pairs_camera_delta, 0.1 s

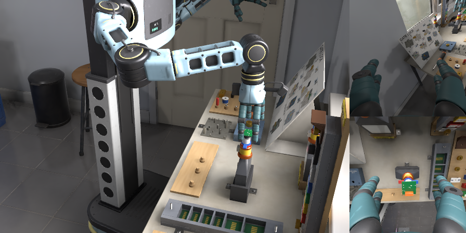R 213 25 1149, 7 89 46, -31 46 -83, 112, tips 19 -65 131, 19 65 131, -19 65 131, -19 -65 131. L 336 -466 1794, 55 69 -47, -83 53 -19, 112, tips 19 66 131, 19 -66 131, -19 -66 131, -19 66 131. Base. Camera 834, 0 -86 -51

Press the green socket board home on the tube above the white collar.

R: position x=-20 y=-17 z=+4 rotation rx=-5.3 ry=+5.9 rz=-7.4 thumb thumb_x=+0 thumb_y=-1 thumb_z=+0 index index_x=+0 index_y=+1 index_z=+0 middle middle_x=+0 middle_y=+1 middle_z=+0 ring ring_x=+0 ring_y=-1 ring_z=+0 | L: position x=-1 y=+0 z=+0 rotation rx=+0.0 ry=+0.0 rz=-0.1 | base forward=+0 left=+0 turn_left=+0.0
